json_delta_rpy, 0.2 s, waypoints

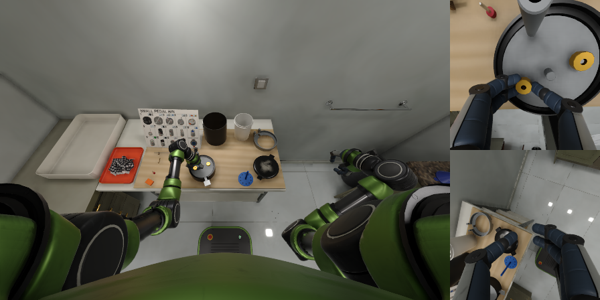R 404 -499 1216, 32 -15 -94, -87 -45 -22, 24, tips 0 -21 145, 12 20 146, -12 20 146. L 524 193 924, 1 6 -100, -20 -98 -6, 15, tips 0 17 144, 12 -16 146, -12 -15 146. Base. Head 0 58. Camera 103 -1 1821, 53 0 -85, 0 -100 0

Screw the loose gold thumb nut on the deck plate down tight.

{"right": {"position": {"x": -0.2, "y": 0.1, "z": 0.0}, "rotation": {"roll": -0.1, "pitch": 0.0, "yaw": 0.0}, "grip": 0.20, "thumb": {"thumb_x": 0.0, "thumb_y": -0.2, "thumb_z": -0.2}, "index": {"index_x": 0.0, "index_y": 0.3, "index_z": -0.1}, "middle": {"middle_x": 0.0, "middle_y": -0.2, "middle_z": 0.0}}, "left": {"position": {"x": -0.7, "y": 0.2, "z": 1.4}, "rotation": {"roll": -0.5, "pitch": 0.2, "yaw": -32.7}, "grip": 0.00, "thumb": {"thumb_x": 0.0, "thumb_y": -19.9, "thumb_z": -9.5}, "index": {"index_x": 0.0, "index_y": 15.7, "index_z": -6.7}, "middle": {"middle_x": 0.0, "middle_y": 15.5, "middle_z": -6.1}}, "base": {"forward": -0.1, "left": 0.1, "turn_left": 0.0}}
